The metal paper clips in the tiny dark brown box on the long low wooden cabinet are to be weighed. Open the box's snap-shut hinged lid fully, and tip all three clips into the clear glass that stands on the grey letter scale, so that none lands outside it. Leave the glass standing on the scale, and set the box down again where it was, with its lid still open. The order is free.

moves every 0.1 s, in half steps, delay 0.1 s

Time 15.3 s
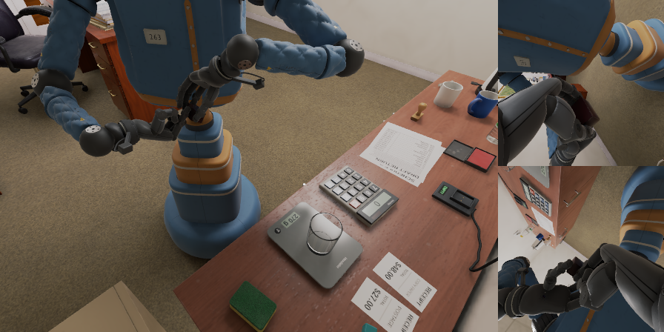C546 R456597398567451556538587532000t523544581i524550625m506544575r487540567e360593421 L462601401450579463551492414045t515484624i526422625m506424624r485429621e564573423

Ri500499500
Ri500501500m500500499
Ri500502501
Ri500501500
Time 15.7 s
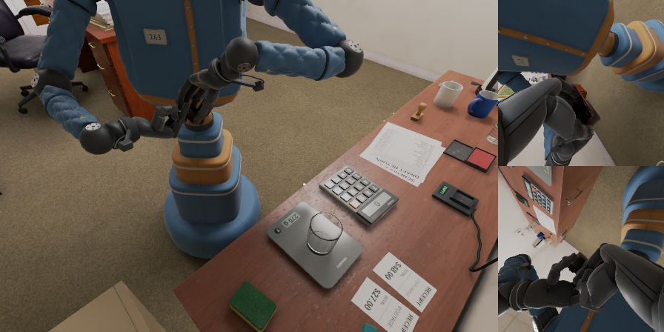C546 R457595398566450556539587531000t523543581i523545623m506544575r487540567e360592421 L462602400451579464551493414045t518484624i526422625m506424624r485429621e563573423

R491494495i500501501
R477492484
R458494467 L498498499502498496500
R442494455 L501498498506496492500
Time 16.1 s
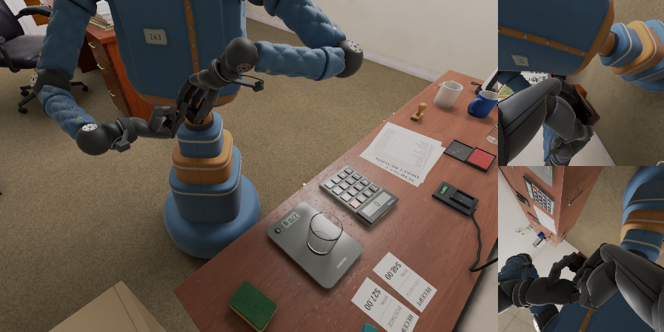C546 R455594397566450556539586532000t523544581i523547624m506544575r487540567e359592420 L461602400451579464551493414045t518484624i526422625m506424624r485429621e563573423

R436490458 L505498494513492489500
R434486466 L507500490520488483500
R434480489 L507500490523486481500
R435476514 L508502488524484479500
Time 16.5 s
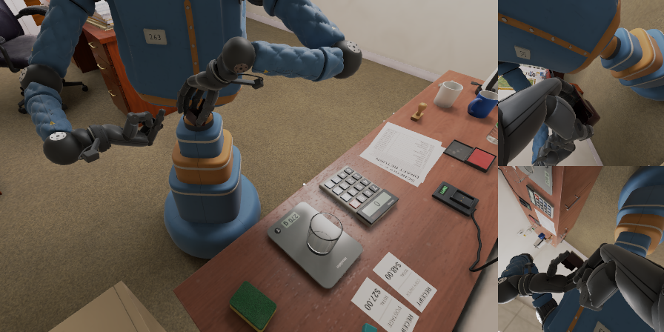C546 R441593387566450556539586532000t523544581i523547624m506544575r487540567e355587418 L463603399460586470555496417045t518484624i526422625m506424624r485429621e561573420

R445478524 L511502488523484478500
R460482520 L511502488523484478500
R478490511 L511502488524484479500
R493494505 L512502486525484477500
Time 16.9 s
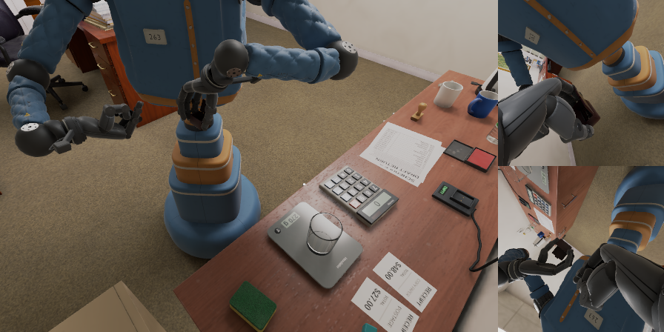C546 R429588390566450556539586531000t523544581i523547624m506544575r487540567e345586423 L466604396478596483565501424045t518484624i526422625m506424624r485429621e556571414

L510502485524486479500
L510502485524486479500
L512504486523484478500
L512504486523484478500
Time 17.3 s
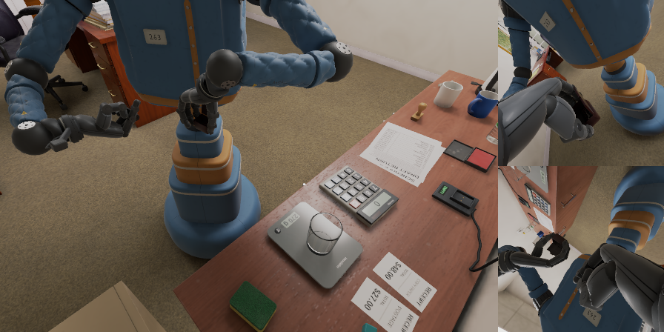C546 R428588391566450556539586532000t523544581i523547624m506544575r487540567e345586423 L469605393496600501574504433045t518484624i526422625m506424624r485429621e551570410

L512504486524484479500e480490483
L515504483523482482500e485490486
L522506480518476487500
L527508478514472489500
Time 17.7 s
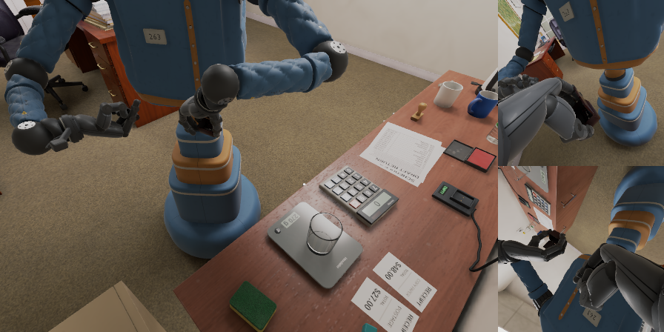C546 R428588391566450556539586532000t523544581i523547624m506544575r487540567e345586423 L472607390510598520582503443045t518484624i526422625m506424624r485429621e547568406

L532506476513470493500
L534508473512466495500t503472494
L534508473511466497500
L536508474511466497500
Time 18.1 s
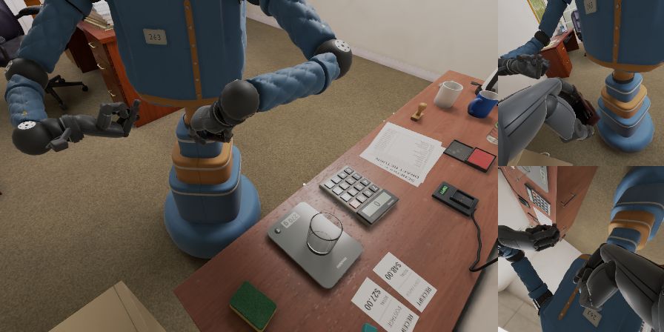C546 R429588391566450556539586532000t523544581i523547624m506544575r487540567e345586423 L479609384510594533594503465045t517484624i526422625m506424624r485429621e551568408

L536508474511466497500
L534508473512466499500
L533508474512466499500
L535508475512468499500
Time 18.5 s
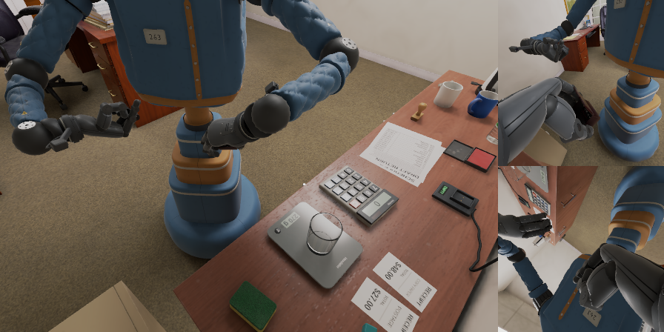C546 R429588391566450556539586532000t523544581i523547624m506544575r487540567e345586423 L487611378501590543600503491045t517484624i526422625m506424624r485429621e556568412

L536508474511468501500
L535508475513466502500e516496513
L537506476513466502500
L535506475513466502500
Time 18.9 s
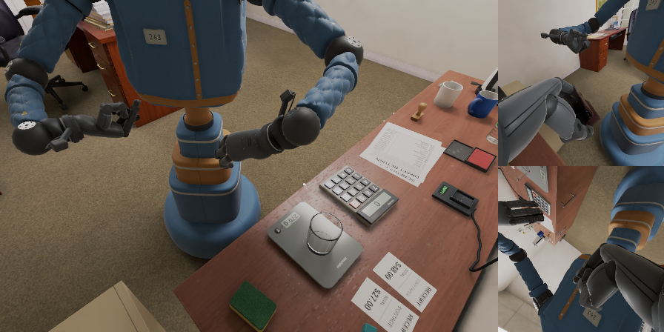C546 R429588391566450556539586532000t523544581i523547624m506544575r487540567e345586423 L494613372488586550598503517045t517484624i526422625m506424624r485429621e560568416

L534508477512466504500
L534508477509466505500
L536508478509466505500
L534508477511466505500
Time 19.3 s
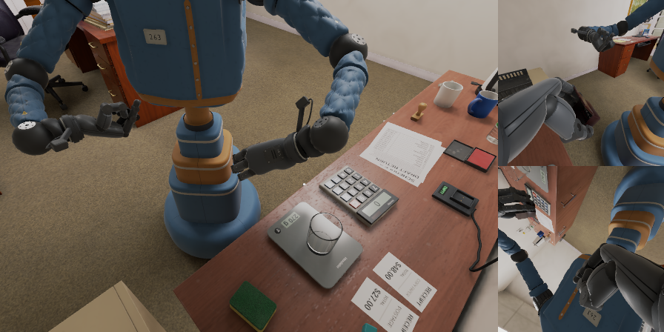C546 R429588391566450556539586532000t523544581i523547624m506544575r487540567e345586423 L502615366472580552590503543045t517484624i526422625m506424624r485429621e564568420

L534506477511466505500
L535508480511466505500
L533508479509466509500
L533508479507466508500
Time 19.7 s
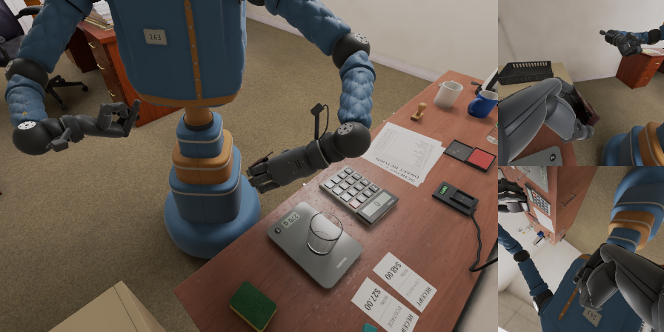C546 R429588391566450556539586532000t523544581i523547624m506544575r487540567e345586423 L509617360455574549576502565045t517484624i526422625m506424624r485429621e566569424

L533508479507466508500
L532508481506466510500
L532508481506466510500e509502514
L532506481506466510500
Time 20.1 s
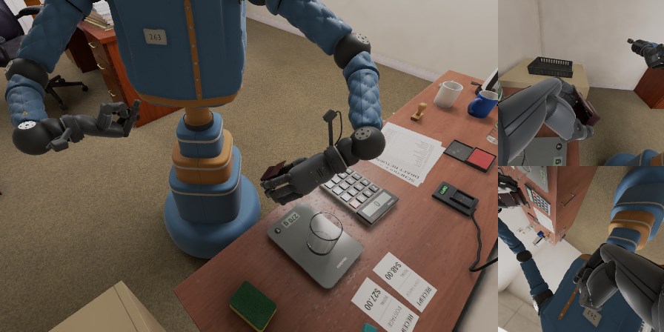C546 R429588391566450556539586532000t523544581i523547624m506544575r487540567e345586423 L517620355438568539556503583045t517484624i526422625m506424624r485429621e569571429

L532506481506466510500
L532508481505466512500
L531508480503466511500
L530508482503466511500
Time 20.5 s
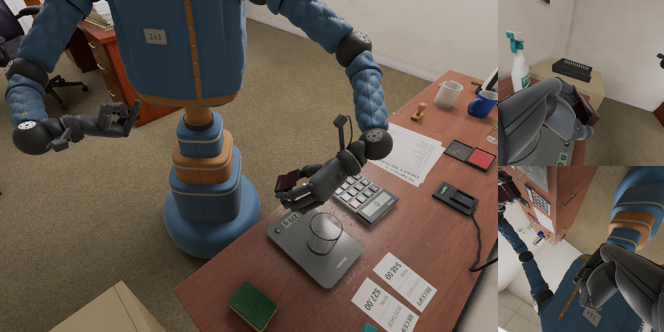C546 R429588391566450556539586532000t523544581i523547624m506544575r487540567e345586423 L524621349424560524532502595045t517484624i526422625m506424624r485429621e571572433

L530506482503466513500
L530506482501466512500
L530508482501466512500e495528522
L528508481501466512500e490534524
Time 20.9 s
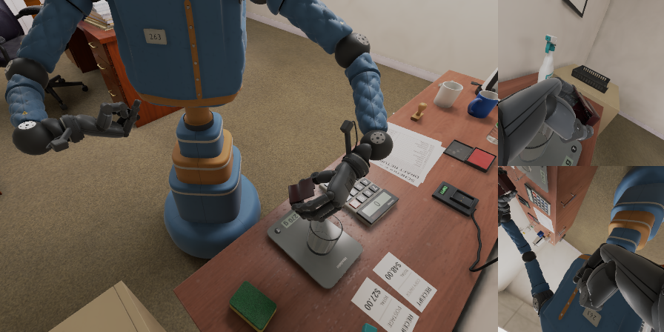C546 R429588391566450556539586532000t523544581i523547624m506544575r487540567e345586423 L531624344415553504506502600045t517484624i526422625m506424624r485429621e572574438

L528508481499466511500e488534523
L528506481499466511500e487530520
L524508483499468511500e486530518
L523506482499470511500e483530516
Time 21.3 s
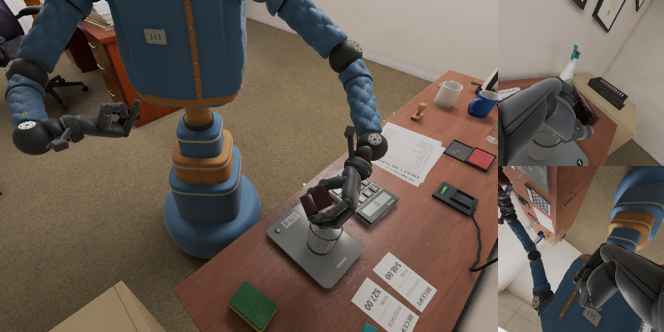C546 R429588391566450556539586532000t523544581i523547624m506544575r487540567e345586423 L538626338413545481480501598045t517484624i526422625m506424624r485429621e570581444

L518504487498476508500
L513500493497482505500
L505498498498490504500
hold
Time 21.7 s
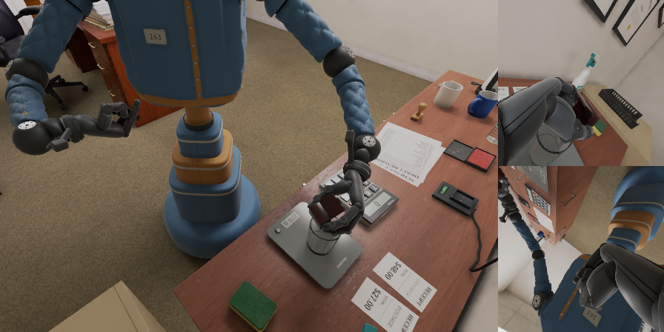C546 R429588391566450556539586532000t523544581i523547624m506544575r487540567e345586423 L542627334415539465462500592045t517484624i526422625m506424624r485429621e568586447

L499496502500500500500
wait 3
L497496501
R497498501
L496496503
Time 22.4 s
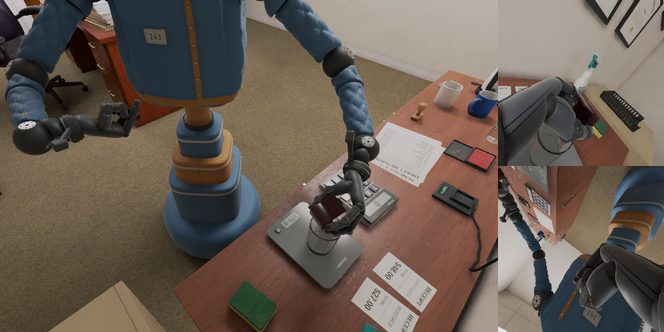C546 R429588391566450556539586532000t523544581i523547624m506544575r487540567e345586423 L542627334415538463460500592045t517484624i526422625m506424624r485429621e568586447

R498498504
R498498504
hold
L499496502499500502500
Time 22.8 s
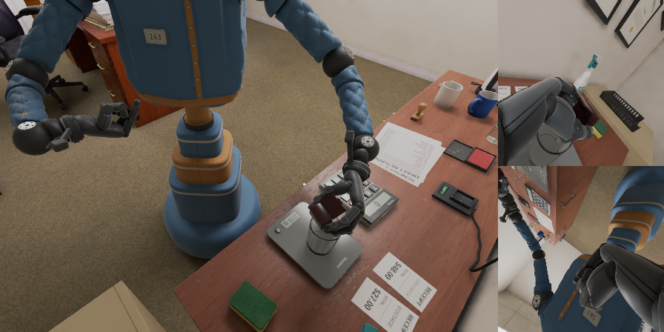C546 R429588391566450556539586532000t523544581i523547624m506544575r487540567e345586423 L542627334415538463460500592045t517484624i526422625m506424624r485429621e568586447

L499498502496498507500
L501500503493496514500
L504502505489496521500e455546499
L506504505486496527500
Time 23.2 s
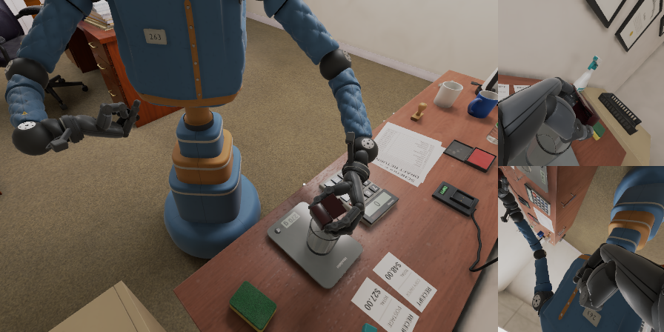C546 R429588391566450556539586532000t523544581i523547624m506544575r487540567e345586423 L542627334414532461459500591045t517484624i526422625m506424624r485429621e565590447

L504506505485494528500e441546488
L504500505485494528500
L502498505486494527500e447530480
L504490505485494526500
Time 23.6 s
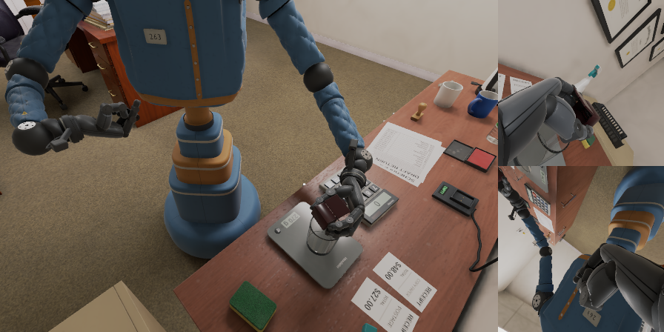C546 R429588391566450556539586532000t523544581i523547624m506544575r487540567e345586423 L544628335411509456456501590045t517484624i526422625m506424624r485429621e554599446

L502486505485494528500e457518478
L503480504485494528500e462514478
L503480504486496527500e464512477
L503478504486496527500e467508476
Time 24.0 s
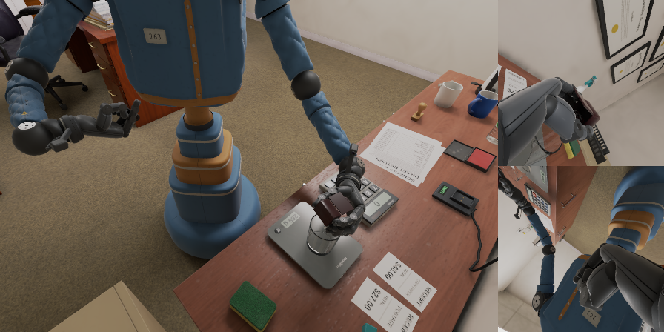C546 R429588391566450556539586532000t523544581i523547624m506544575r487540567e345586423 L545625335414485452451501587045t517484624i526422625m506424624r485429621e544604442

L503478504485494528500e466506478
L502476505485494528500e468504479
L500476504486494527500e470502480
L501476503485494524500e474502480
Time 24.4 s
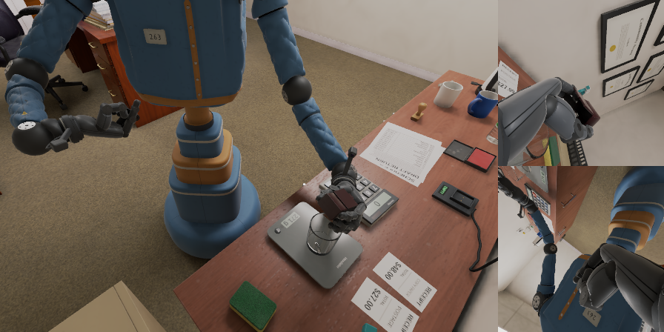C546 R429588391566450556539586532000t523544581i523547624m506544575r487540567e345586423 L546620336421462452448499585045t517484624i526422625m506424624r485429621e537606438

L500480504490496520500e478504482
L500486504493498514500e484500487
hold
L499496502
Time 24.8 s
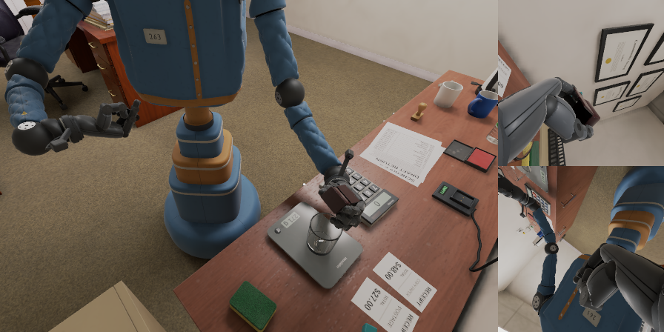C546 R428588391566450556539586532000t523544581i523547624m506544575r487540567e345586423 L547616336430447453445498584045t517484624i526422625m506424624r485429621e532606436

hold
hold
L498498504503502495500
L498498504505502489500
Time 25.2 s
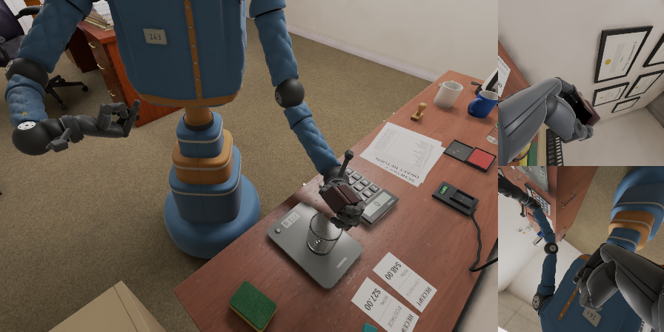C546 R428588391566450556539586532000t523544581i523547624m506544575r487540567e345586423 L547616336430447453445498584045t517484624i526422625m506424624r485429621e532606435

L499500502509504482500
L497502501513504475500
L497504501516506470500
L496504500516508468500
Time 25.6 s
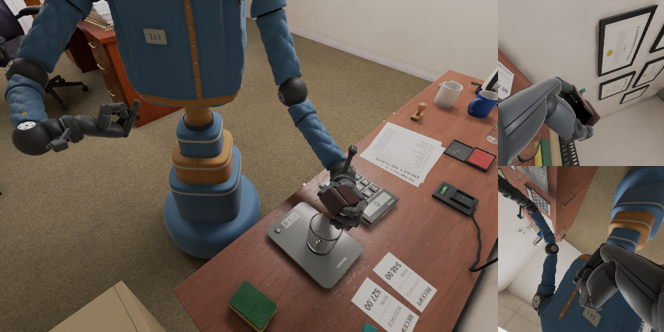C546 R428588391566450556539586532000t523544581i523547624m506544575r487540567e345586423 L546617336421462452448500585045t517484624i526422625m506424624r485429621e534607439

L491502500514510469500
L483504498510514471500
L477506497508518471500
L473506495507522472500
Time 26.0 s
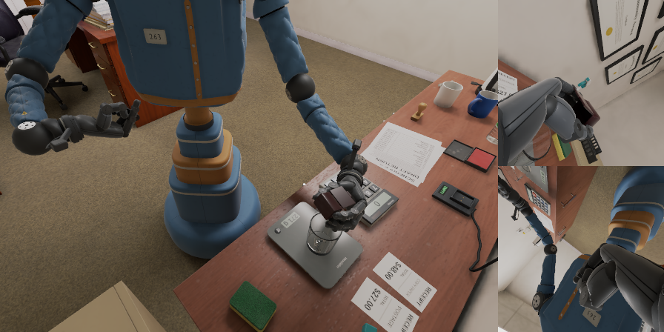C546 R429588391566450556539586532000t523544581i523547624m506544575r487540567e345586423 L543620335411486457456502590045t517484624i526422625m506424624r485429621e541605442

L471506496507522472500
L469506495507522472500
L469506495505522473500
L471506496505522473500
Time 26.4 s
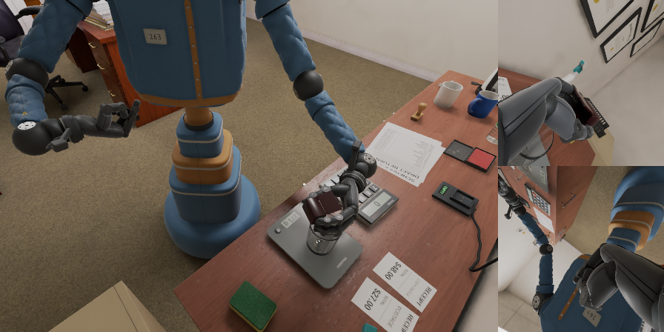C546 R429588391566450556539586532000t523544581i523547624m506544575r487540567e345586423 L536623334404508473473505596045t517484624i526422625m506424624r485429621e546601438

L469506495504522471500
L469506495502522470500
L467508494501522471500
L467508494501522471500
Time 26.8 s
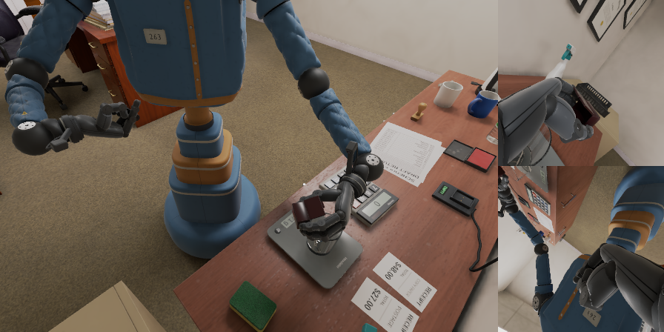C546 R429588391566450556539586532000t523544581i523547624m506544575r487540567e345586423 L530626333405530490491506599045t517484624i526422625m506424624r485429621e548596432

L467508494499522470500
L466508496499520472500
L466508496499520472500
L464508495497522471500
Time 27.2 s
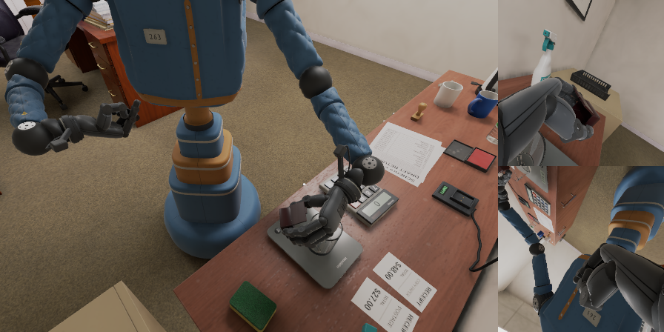C546 R429588391566450556539586532000t523544581i523547624m506544575r487540567e345586423 L523630332413550505509506599045t517484624i526422625m506424624r485429621e548592426

L464510495494522472500
L464510495492520471500
L464510495492520471500t503472493i499517497
L464510495492522471500
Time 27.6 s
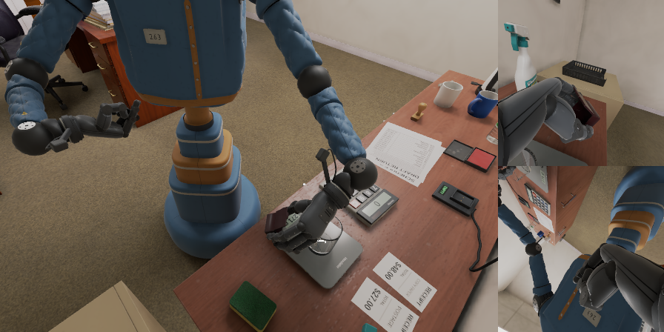C546 R429588391566450556539586532000t523544581i523547624m506544575r487540567e345586423 L516633330428568515527506596045t517484624i526422625m506424624r485429621e545589420

L462510494492522471500
L462512496491520473500
L462512499489520474500
L462512499487520473500
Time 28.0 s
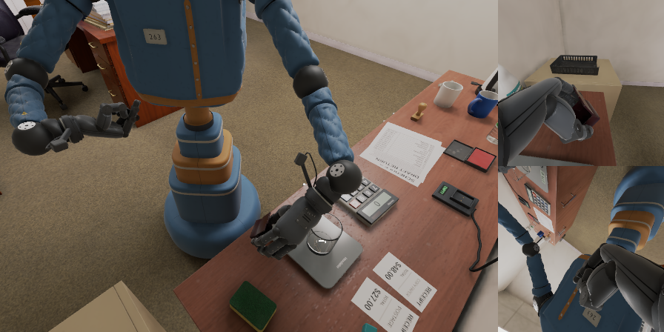C546 R428588391566450556539586532000t523544581i523547624m506544575r487540567e345586423 L508637329448583521543505590045t516484623i526422625m506424624r485429621e541587415

L462512496487520473500
L462514496486520475500e483492485
L461514498486520475500
L462514499484520474500
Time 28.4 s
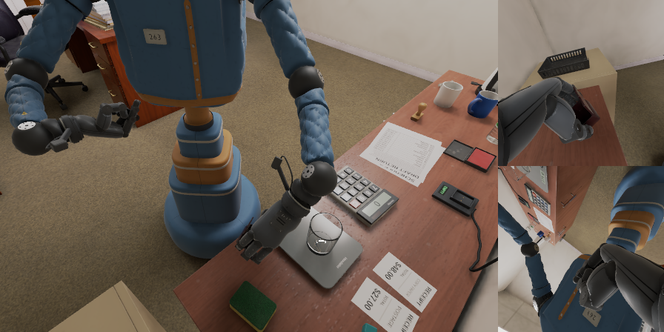C546 R428588391566450556539586532000t523544581i523547624m506544575r487540567e345586423 L501642328469593519558503581045t516484623i526422625m506424624r485429621e538586413

L462516499483520476500
L462516499482520477500
L462516500480520478500
L462518500480518478500
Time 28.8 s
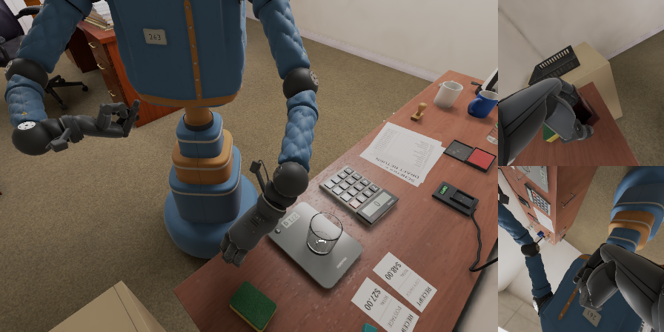C546 R428588391566450556539586532000t523544581i523547624m506544575r487540567e345586423 L493646327489599509570501571045t516484623i526422625m506424624r485429621e534586411

L463520501480518478500
L466522501481518479500
L475530501486514484500
L481538502491508491500
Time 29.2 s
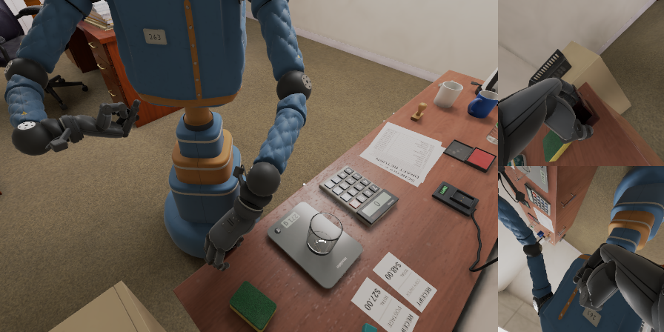C546 R428588391566450556539586532000t523544581i523547624m506544575r487540567e345586423 L486652326506600495579498561045t516484623i526422625m506424624r485429621e530589411

L492542503496504495500
L496540503
L501532503
L501522503
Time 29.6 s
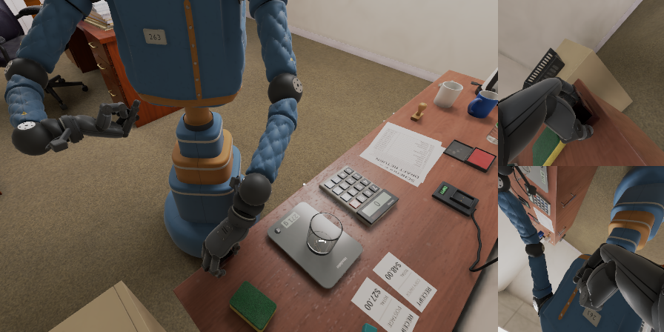C546 R428588391566450556539586532000t523544581i523547624m506544575r487540567e345586423 L484661325509599492581497558045t516484623i526422625m506424624r485429621e524590411

L501510503
L498504504
hold
L501498503
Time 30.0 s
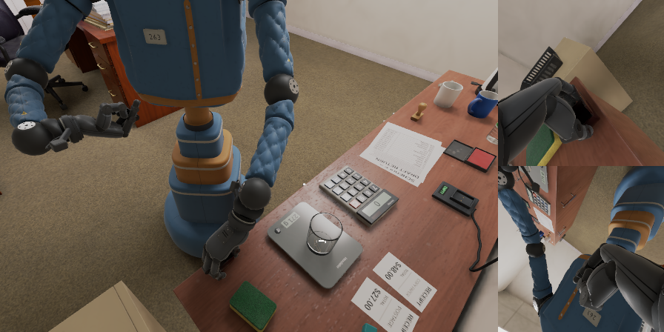C546 R428588391566450556539586532000t523544581i523547624m506544575r487540567e345586423 L484664325509599492581498559045t516484623i526422625m506424624r485429621e522590410

hold
hold
Lt503479496i499513498m499507498
Lt501493500i500504500m500502500
Lt500501500i500499500m500499500r500499500
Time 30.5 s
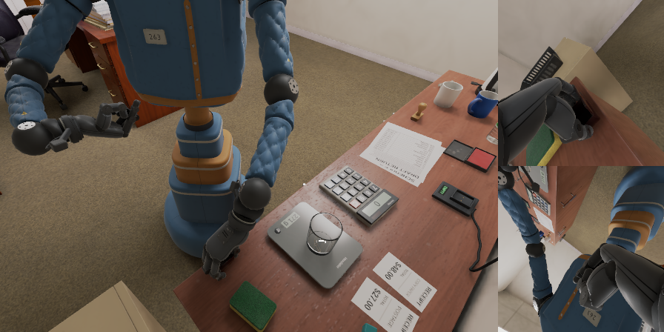C546 R428588391566450556539586532000t523544581i523547624m506544575r487540567e345586423 L484664325509599492581498559045t516484624i526422625m506424624r485429621e521590410

Lt500501500i500499500m500499500r500498500
Lt500501500i500498500m500498500r500497500
Lt500502500i500498500m500498500r500497500
Lt500506500i501494500m500494500r499493500
Lt500506500i501492500m500494500r499488500
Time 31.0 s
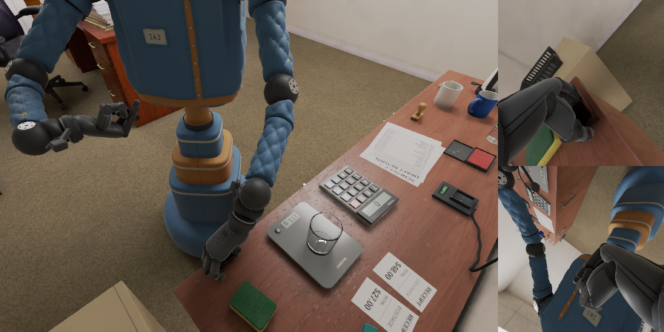C546 R428588391566450556539586532000t523544581i523547624m506544575r487540567e345586423 L484664325509599492581498559051t516488624i527419625m506421624r485426621e521590410

Li501491500m500495500
Lt501501500
Li500496500
L498490504
